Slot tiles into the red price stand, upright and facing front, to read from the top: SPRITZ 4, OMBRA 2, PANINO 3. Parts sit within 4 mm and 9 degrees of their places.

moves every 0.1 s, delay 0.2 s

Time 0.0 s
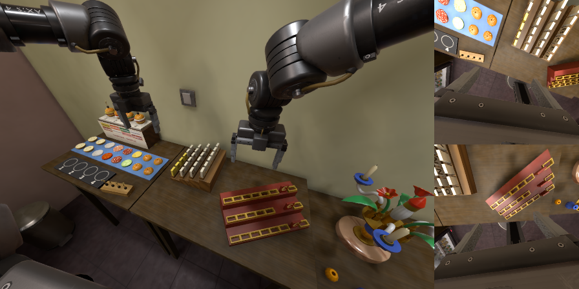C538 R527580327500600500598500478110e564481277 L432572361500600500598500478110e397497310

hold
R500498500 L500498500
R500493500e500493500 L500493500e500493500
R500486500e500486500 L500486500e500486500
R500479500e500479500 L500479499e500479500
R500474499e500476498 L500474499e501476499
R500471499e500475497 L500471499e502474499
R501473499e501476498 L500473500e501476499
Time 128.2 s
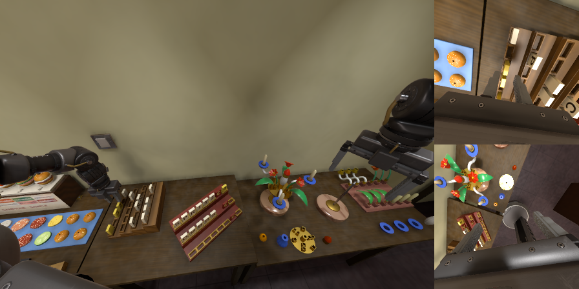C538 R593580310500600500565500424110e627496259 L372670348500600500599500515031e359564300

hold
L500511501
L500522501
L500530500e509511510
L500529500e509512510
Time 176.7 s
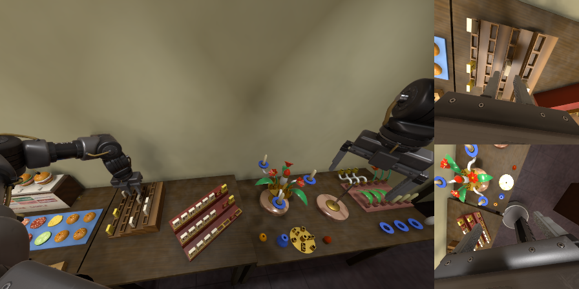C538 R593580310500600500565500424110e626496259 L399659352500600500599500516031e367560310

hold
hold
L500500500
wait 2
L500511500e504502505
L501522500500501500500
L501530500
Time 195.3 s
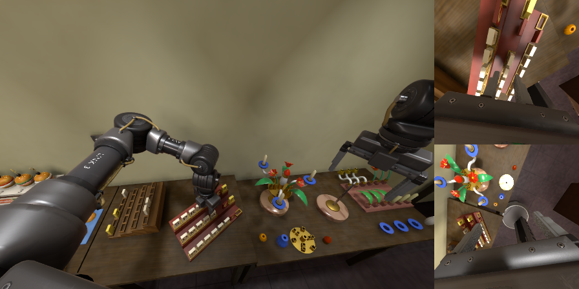C538 R593581310500600500565500424110e627496259 L487657331501600500574500432031e433563342

L440502504499485500500e439498484
L439503504499485500500
L438503504500485500500
L439502504500485501500
L439503504500485501500
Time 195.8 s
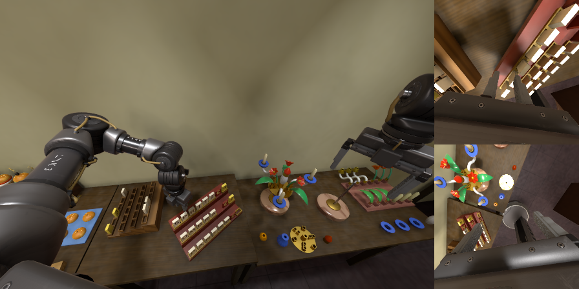C538 R593578310500600500565500424110e626495258 L458655333501600500588499453031e403560336

L440502504500485500500e449497465
L440503504500485500500e452496463
L440503504500485500500e457497462
L439504504500485501500e460500461
L439502505500485500500e464498461
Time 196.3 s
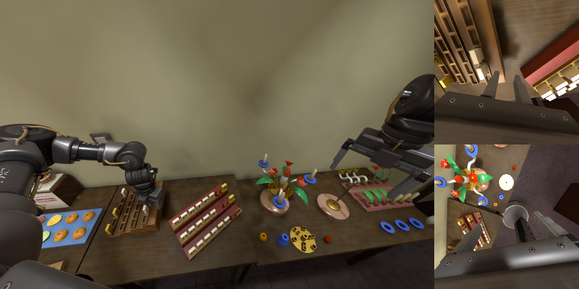C538 R593579310500600500565500424110e626495258 L428658335501600500597499476031e376560320

L440503505500485500500
L440504504500485500500
L441508503500486501500
L442512504500488501500
L447517504500491500500
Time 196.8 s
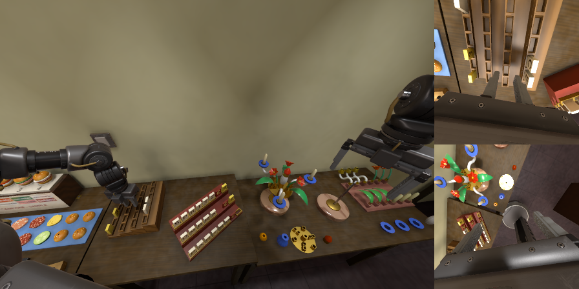C538 R593579310500600500565500424110e626495258 L399659337501600500600499501031e360559302

L454520504501494500500
L467518502
L480513502
L491506501
hold
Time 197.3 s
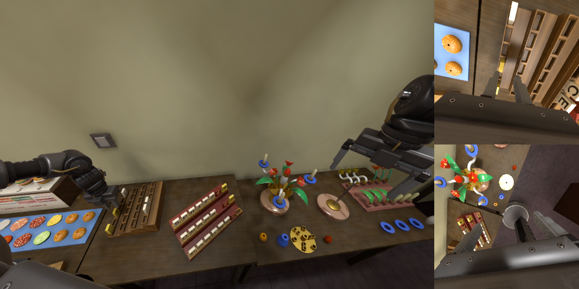C538 R593579310500600500565500424110e626495258 L376667338501600500599499515031e355562293

hold
hold
hold
L500511500e504501508
L500522500499500501500
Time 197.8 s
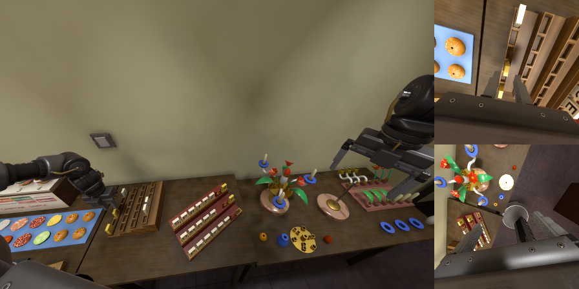C538 R593579310500600500565500424110e626495258 L373668339501600500599499515031e354562293

L501529500
L501529500
L500522500
L500514500
L500506499
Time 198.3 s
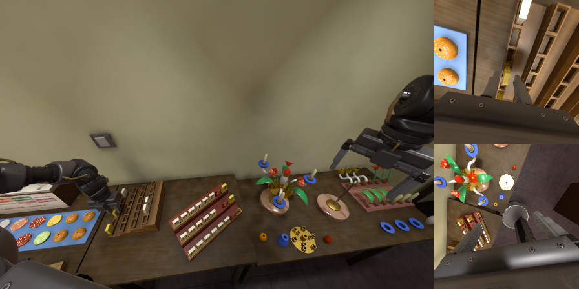C538 R593579310500600500565500424110e626495258 L373679338500600499599500515031e358565297

L500502499
L500500500
hold
hold
hold
L500500500500500500469
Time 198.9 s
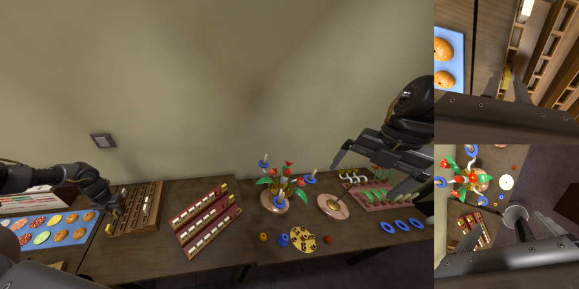C538 R593579310500600500565500424110e626495258 L373682339500600500599500515031e359567299

hold
hold
hold
hold
hold
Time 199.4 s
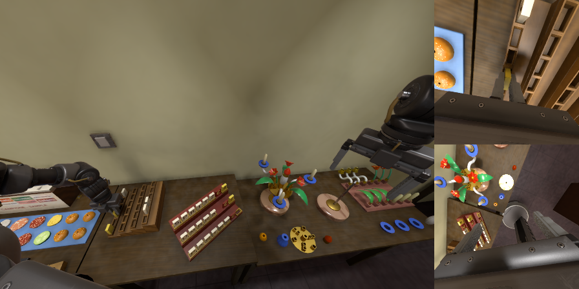C538 R593579310500600500565500424110e626495258 L373682339500600500599500515011e359567299

L500498499
L500492499
L500482500
L500466500
L501453500
L501447499
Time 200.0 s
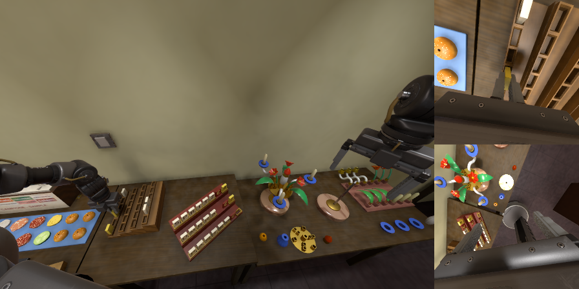C538 R593579310500600500565500424110e626495258 L373678338500600500599500515010e358566297

L505449500
L519458501
L535470501500502500500
Re500499500 L549484501500505500500e511492521
L557493501499507500500
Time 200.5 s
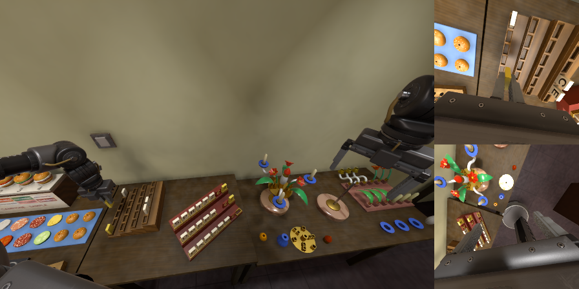C538 R593579310500600500565500424110e626495259 L378655339500600500599500515010e353559290

L561497502499510500500
L561498501500512500500
L560498501500513500500
L561499501500513499500
L561499501500514499500e537498540
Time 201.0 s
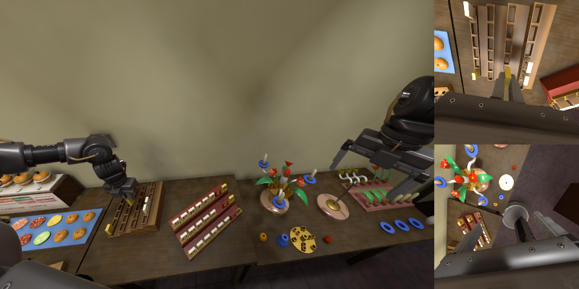C538 R593579310500600500565500424110e626495258 L405652339499600500600501500010e361557304

L561499501500514499500
L561498501500514500500
L561498501500513500500
L560498501500513500500
L560498501500513500500e553499530
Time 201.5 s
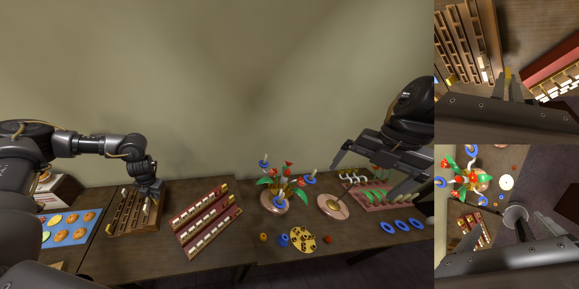C538 R593579310500600500565500424110e626495258 L434652340500600500597500477010e379557322

L560498501500514499500e555497528
L561498502500514499500
L560498502500513500500
L560499501500513500500
L560498501500513500500
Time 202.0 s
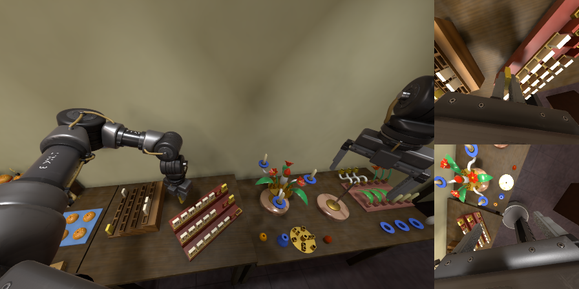C538 R593579310500600500565500424110e626495258 L463651341500600500590500456010e405557337

L560498501500514499500
L560498501500514499500e558497505
L560500501501513500500
L559502501501513500500
L560506501500512500500
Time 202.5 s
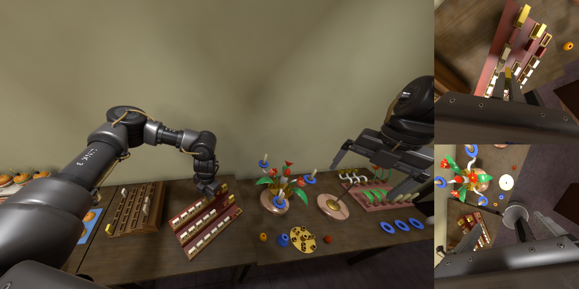C538 R593579310500600500565500424110e626495258 L492650342500600500578500437010e434558343

L556515501500510499500
L552525501500507499500
L542533501501504499500
L532536500501502500500e537523485
L521530500501501500500
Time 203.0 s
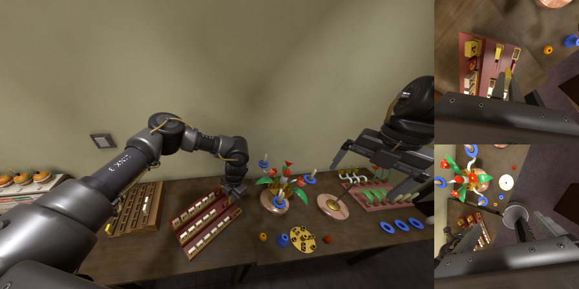C538 R593579310500600500565500424110e626495258 L519657342500600499566500425010e461562340

L512520501
L505510501
hold
hold
hold
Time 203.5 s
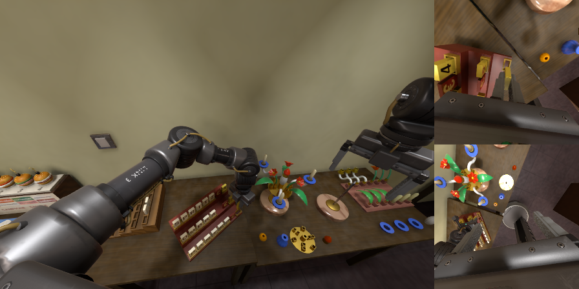C538 R593580310500600500565500424110e626496258 L527668342500600500565500424010e474571334

hold
L500510500
L499520500
L499527499500501500500
L499525500
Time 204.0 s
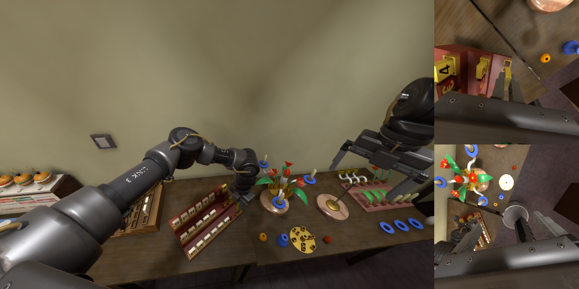C538 R593580310500600500565500424110e626496258 L527670342500600500565500424010e474571334

L500522500
L500517500
L500512500
L500508499
L500505499
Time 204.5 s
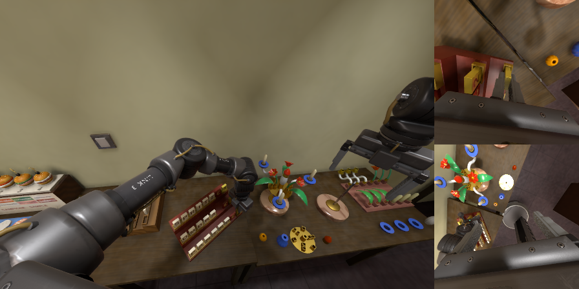C538 R593580310500600500565500424110e626496258 L527681342500600500565500424010e476579332

hold
hold
hold
L499500500499500500521
hold
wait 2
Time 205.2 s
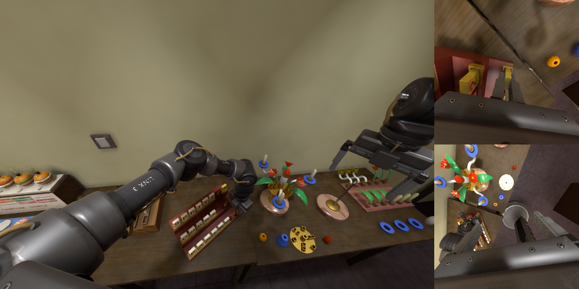C538 R593580310500600500565500424110e626495258 L527683342500600500564500424010e476581331

hold
hold
L500495500
L500486500
L501472499e495478508
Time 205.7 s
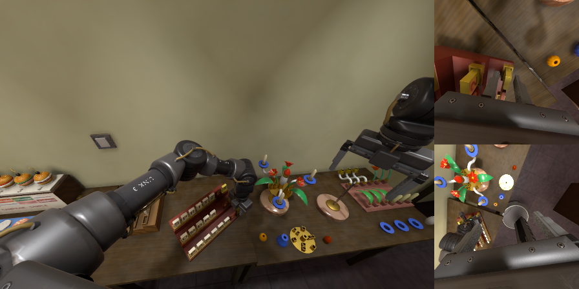C538 R593580310500600500565500424110e626495258 L527683342500600500564500424031e476581331

L501457496e493468511
L502452487e493467510
L505457475e497472506
L506470469500500500500
L505483473
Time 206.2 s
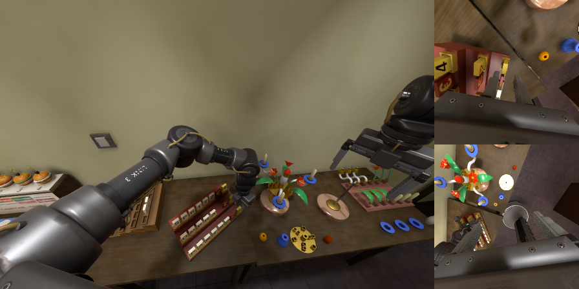C538 R593579310500600500565500424110e626495258 L527666339500600500565500424031e474570335

L503493483
L502499492
hold
hold
hold
